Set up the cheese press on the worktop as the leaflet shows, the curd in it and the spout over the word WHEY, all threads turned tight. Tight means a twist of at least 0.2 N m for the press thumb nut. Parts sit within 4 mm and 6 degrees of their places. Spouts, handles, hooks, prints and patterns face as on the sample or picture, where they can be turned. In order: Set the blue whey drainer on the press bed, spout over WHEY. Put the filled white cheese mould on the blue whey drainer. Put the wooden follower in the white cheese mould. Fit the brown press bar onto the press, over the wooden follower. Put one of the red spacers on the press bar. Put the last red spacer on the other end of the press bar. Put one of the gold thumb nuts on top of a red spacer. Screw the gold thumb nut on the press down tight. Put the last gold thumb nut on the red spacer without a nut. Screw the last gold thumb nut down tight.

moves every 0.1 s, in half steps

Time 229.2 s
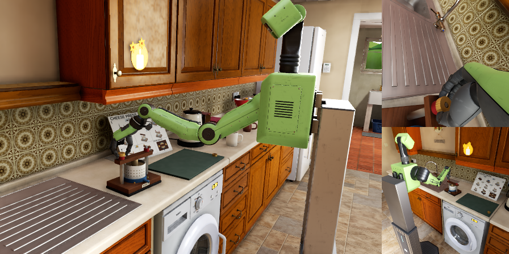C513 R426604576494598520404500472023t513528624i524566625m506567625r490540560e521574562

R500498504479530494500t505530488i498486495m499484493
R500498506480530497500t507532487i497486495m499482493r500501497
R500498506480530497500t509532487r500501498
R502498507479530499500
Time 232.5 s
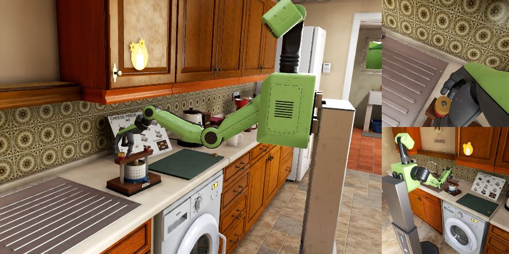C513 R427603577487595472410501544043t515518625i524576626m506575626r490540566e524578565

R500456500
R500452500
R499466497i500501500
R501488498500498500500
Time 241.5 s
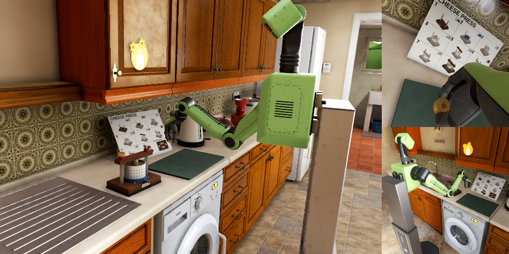C513 R474604643502600500436502577023t515526625i524564626m506565626r490543555e552588601

R433462416499464502500
R433462416499464502500
R436462414499464502500
R436462414499466502500
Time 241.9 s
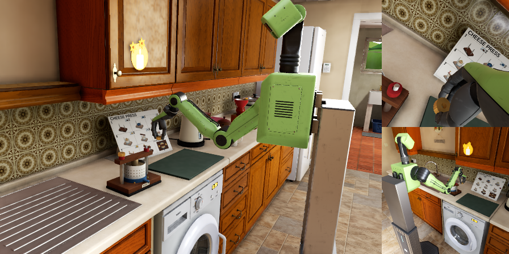C513 R460596626501600500418501557023t515526625i524564626m506565626r490543555e540585592

R437462415499466502500
R448482428499470502500
R465514451499480502500
R484530475500490500500
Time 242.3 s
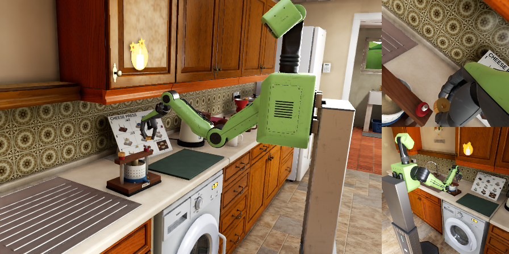C513 R451594614500600500409500542023t515526625i524564626m506565626r490543555e532582584

R495518490
R499504497
hold
hold
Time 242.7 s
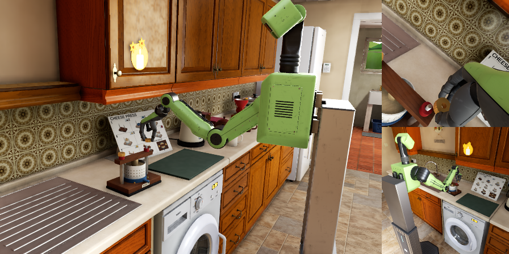C513 R450596613500600500409500541023t515526625i524564626m506565626r490543555e533583583

R494506487500496500500
R491512478502490501500t503520495
R492514480502490501500
R495512490
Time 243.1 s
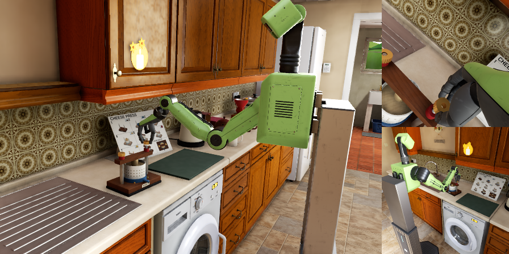C513 R448598610500600501407500536023t515527625i525564626m506565626r490543555e533583581

R498514495
R501514498
R501514498
R501512498
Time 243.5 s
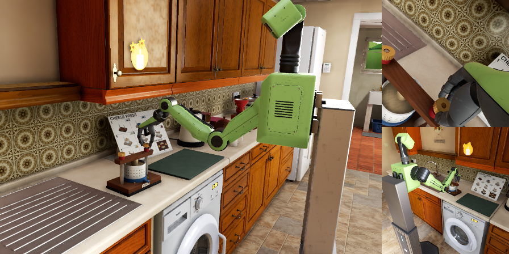C513 R448601609500600501407500535023t515527625i525565626m506565626r490543555e533585580

R501508498
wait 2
Rt501510497i499494498m500495498
Rt501500500i500499500m500499500
Rt500498500i500501500m500501500
Rt500498500i500503500m500503500
Rt500497500i500504500m500504500
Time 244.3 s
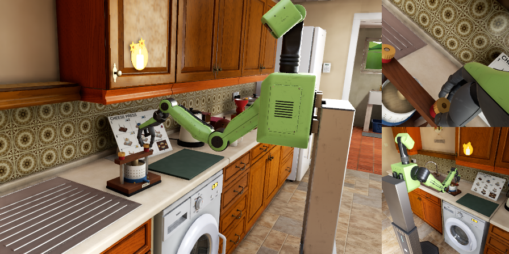C513 R448602609500600501407500536028t515524625i525567626m506567626r490543555e534585580

Rt500494500i500508500m500508500r500499503
Rt500491499i499511499m500512499r500498506
Rm500508499r500498508
Rt500496500i499504500
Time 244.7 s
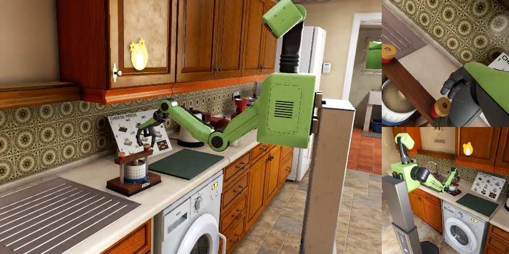C513 R448602609500600501407500535044t515517624i524576625m506577625r490541560e534585580

Rr500499504
Rr500500503
Rt500501500
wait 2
R495500502
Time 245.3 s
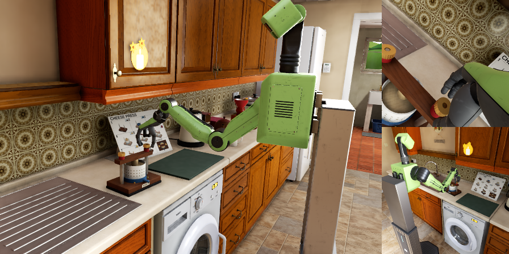C513 R448602609500600501407500535048t515516625i524578626m506579625r490540566e534585580

R490500503
R477500492500494500500
R463500478500490500500
R457500484500492500500
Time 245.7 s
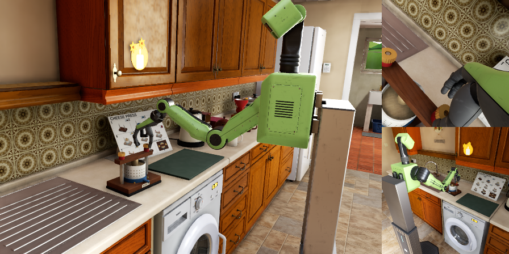C513 R444602607500600501405500532049t515515625i524578626m506579625r490540566e531582579

R455500501500496500500
R463500520500502500500
R472500535500506500500t498505499m501499500
R492500546500510500500t497506499
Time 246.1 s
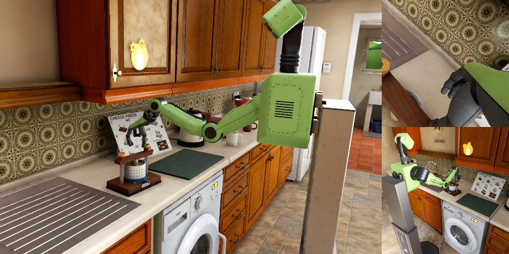C513 R436602610501600501405501533051t521513625i524578626m506578625r490540566e525575581

R510502548502512501500t493505499
R529502536502510501500t491501500
R544502520500508500500t493498500
R544502497500504500500t496496500
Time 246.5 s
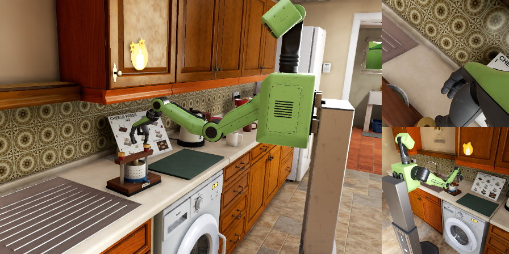C513 R441602617501600501408500540042t513521624i524578626m507578625r490540566e528577584

R534500478t498495500
R519500466500494500500t502496501
R506500462500490500500
R490502462500488500500t506498501
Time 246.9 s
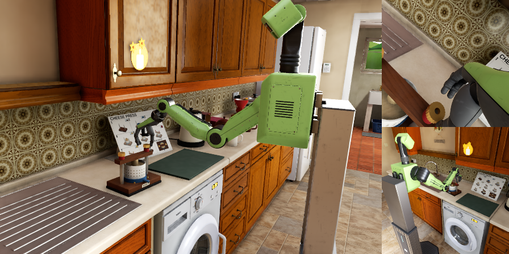C513 R446602612500600501407500537049t509514624i524578626m507578625r490540566e532582581

R476500468500488500500t507500501
R465498481500492500500t506502500
R459500496500496500500t505505500
R462502516500502500500t502507499
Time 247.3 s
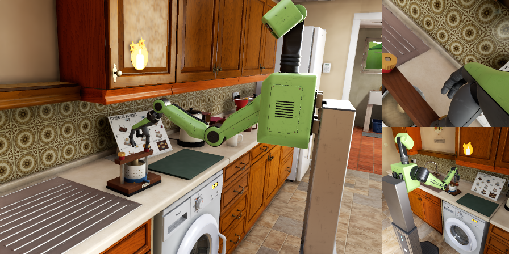C513 R440602607500600501405500531052t518511625i524578626m507578625r490540566e528579579

R471500532500506500500t500507499
R490500543500510500500t498505499
R511500545500512500500t496503500
R530502534500510500500t495500500
